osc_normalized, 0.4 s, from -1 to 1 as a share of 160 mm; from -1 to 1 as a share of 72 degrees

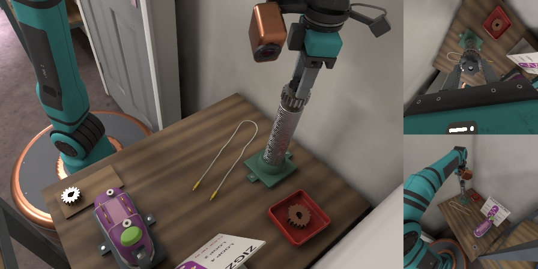R 631 305 1031, 0 0 -100, 65 -76 0, 47. Camera 803 -137 1373, -46 46 -76, 69 72 2

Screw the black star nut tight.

[-0.002, 0.000, 0.002, 0.000, 0.002, 0.631, 0.14]
